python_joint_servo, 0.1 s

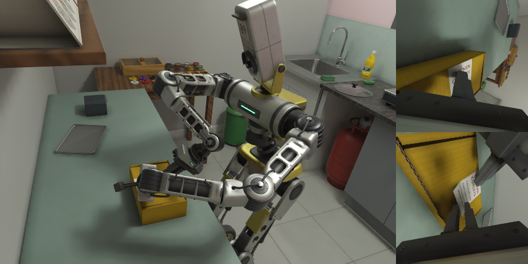R joints 102 1 -113 109 63 -101 37, 428 -33 95, 63 -39 -68, 68 -15 72, 12. L joints 71 16 -69 60 111 -75 7, 521 -32 87, -20 -72 -67, -39 -57 72, 0. Torso joints 349. Base. Camera 830 682 742, -51 -70 -49, -83 55 7
right.servo_j([1.784, 0.022, -1.974, 1.904, 1.107, -1.763, 0.649])
right.gripper.move(0.012)
left.servo_j([1.246, 0.280, -1.209, 1.042, 1.945, -1.305, 0.114])
left.gripper.move(0.000)
torso.move(0.349)
base.move(0.000, 0.000, 0.000)

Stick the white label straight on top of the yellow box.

right.servo_j([1.828, 0.000, -1.964, 1.949, 1.171, -1.765, 0.692])
left.servo_j([1.245, 0.279, -1.212, 1.038, 1.940, -1.302, 0.112])
torso.move(0.347)
